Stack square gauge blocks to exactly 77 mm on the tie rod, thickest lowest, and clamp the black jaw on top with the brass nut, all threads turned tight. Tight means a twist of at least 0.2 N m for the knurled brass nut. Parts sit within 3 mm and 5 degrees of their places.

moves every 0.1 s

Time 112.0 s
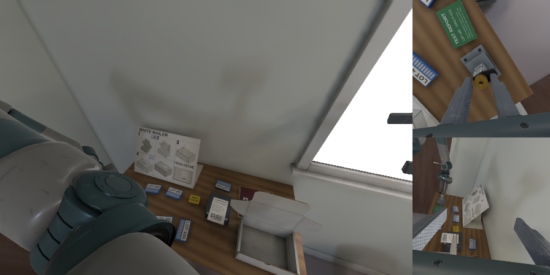C539 R595547303421533552548481585128e645591214 L389668340500600500438500422035e368524309

L500499499500429500500
L500499498500430500500e488513480
L500499499500429500500
L501499499500430500500
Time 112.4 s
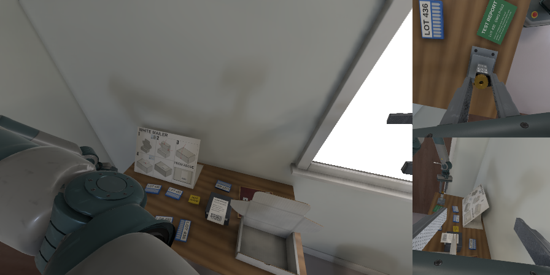C539 R595548303421533552548481585128e645591214 L389668340500600500505500400035e364528302

L500499499500430500500e490514482
L500499499500430500500
L500499498500429500500e490516480
L500499498500429500500
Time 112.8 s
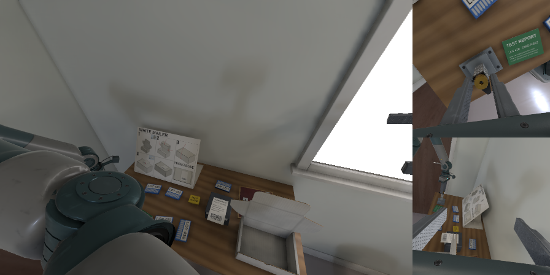C539 R595548303421533552548481585128e645591214 L389668340501600500583499444035e361533296

L500499498500429500500e492516482
L500499499500430500500
L500499499500430500500e493518483
L500499499500430500500
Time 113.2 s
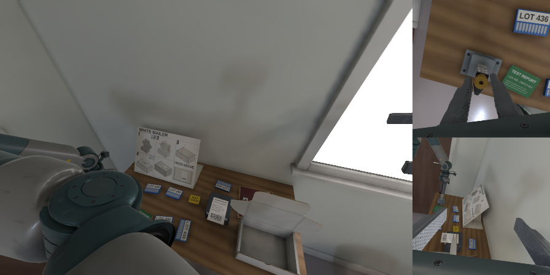C539 R595548303421533552548481585128e645591214 L389668340501600500597499523035e358538290

L500499499500430500500e494518484
L500499498500430500500e495519485
L500499498500429500500
L500499498500429500500e496521485
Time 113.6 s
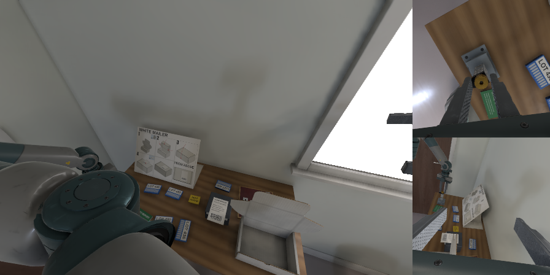C539 R595548303421533552548481585128e645591214 L389668340501600501550499587035e356544284

L500499499499429500500
L500499499499430500500e496521485
L500499499499430500500
L500499499500433500500e497522484
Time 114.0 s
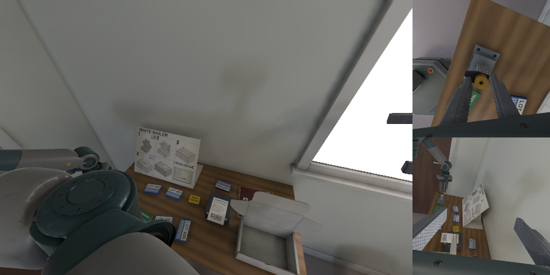C539 R595548303421533552548481585128e645591214 L389668340501600500480500598035e355551279

L500499499500452500500
hold
L501499498500492500500
hold
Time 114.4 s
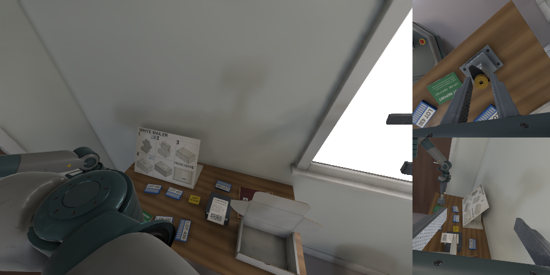C539 R595548303421533552548481585128e645591214 L389668340501600500434500575035e355555276

L500499499
L500499499500500500484
hold
hold
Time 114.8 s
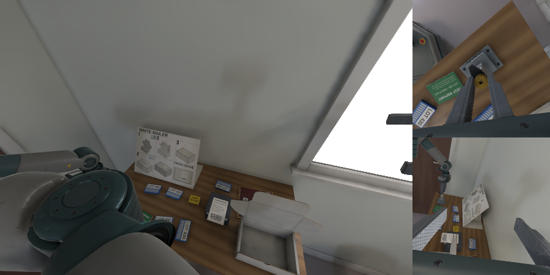C539 R595548303421533552548481585128e645591214 L389668340501600500433500575025e355555276

hold
L500499498500500500493
L500499498500500500504
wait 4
L500499498500523500500
L500499498500546500500e501486510
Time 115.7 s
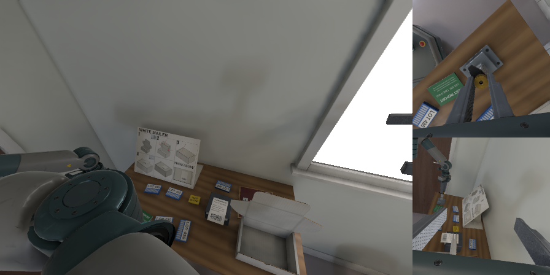C539 R595548303421533552548481585128e645591214 L389668340501600500442500582025e355555276

L500499498500565500500
L500499498500570501500
L500499498501571501500e504479518
L500499499501571500500
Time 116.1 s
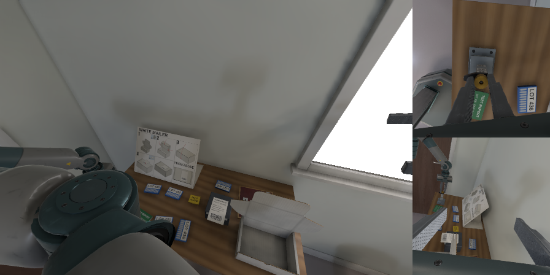C539 R595548303421533552549481585128e645591214 L389668340500600500519500598025e356547282

L500499499500570500500e504483516
L500499499500570500500
L500499499500570500500
L500499499500571500500e506483518
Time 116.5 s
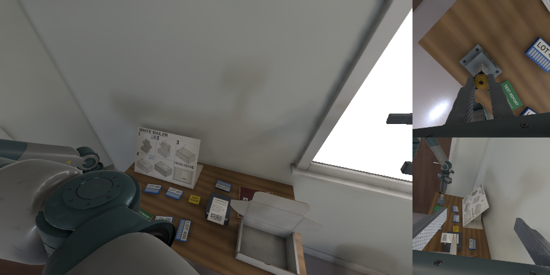C539 R595548303421533552548481585128e645591214 L389668340501600500579500562025e357541288

L500499499501571500500
L500499499501571500500
L500499499501571500500e507484517
L500499499500571500500
